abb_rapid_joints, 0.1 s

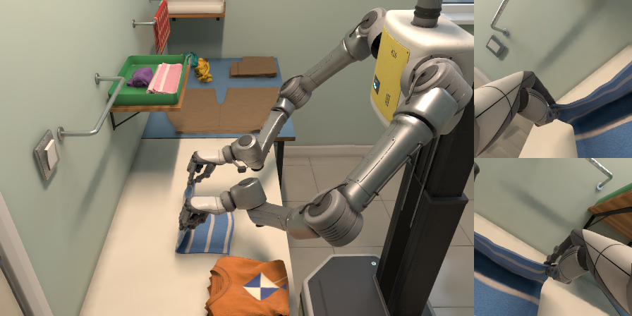R joints 38 25 -72 77 -33 -53 104, 718 -48 98, 53 7 -84, 84 0 54, 0, tips 17 41 134, 27 52 135, 7 49 68, -12 47 60. L joints 44 38 -84 82 -25 -65 108, 722 187 97, 52 18 -83, -84 -4 -54, 0, tips 17 -41 134, 18 -57 135, 7 -49 68, -12 -46 60. Torso joints 852. Base. Camera 572 1106 984, -1 -82 -57, -100 2 -1
T_ROB_R: MoveAbsJ [37.8,24.8,-71.6,76.8,-32.9,-53.5,104.5], vmax, fine, tool0;
T_ROB_R: g_MoveTo 0.0;
T_ROB_R: Set_thumb [17.0,41.2,133.9];
T_ROB_R: Set_index [27.4,52.2,135.0];
T_ROB_R: Set_middle [6.9,48.7,67.6];
T_ROB_R: Set_ring [-11.6,47.0,60.0];
T_ROB_L: MoveAbsJ [43.7,37.8,-84.0,82.3,-24.9,-65.1,108.1], vmax, fine, tool0;
T_ROB_L: g_MoveTo 0.0;
T_ROB_L: Set_thumb [17.1,-41.4,133.6];
T_ROB_L: Set_index [17.9,-56.6,134.7];
T_ROB_L: Set_middle [6.9,-48.8,67.9];
T_ROB_L: Set_ring [-11.6,-46.2,60.1];
Set_torso [851.5];
Set_base [0.0,0.0,0.0];

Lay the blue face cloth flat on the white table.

T_ROB_R: MoveAbsJ [35.5,23.9,-71.8,73.1,-41.9,-51.6,111.1], vmax, fine, tool0;
T_ROB_R: g_MoveTo 0.1;
T_ROB_R: Set_thumb [17.9,56.7,128.1];
T_ROB_R: Set_index [21.3,39.0,128.7];
T_ROB_R: Set_middle [6.9,48.3,67.8];
T_ROB_L: MoveAbsJ [41.4,35.1,-84.4,78.3,-30.5,-67.9,111.7], vmax, fine, tool0;
T_ROB_L: Set_thumb [18.1,-55.5,128.5];
T_ROB_L: Set_index [19.8,-43.1,128.9];
T_ROB_L: Set_middle [6.9,-48.2,68.1];
T_ROB_L: Set_ring [-11.1,-46.0,60.4];
Set_base [-0.2,0.0,0.0];
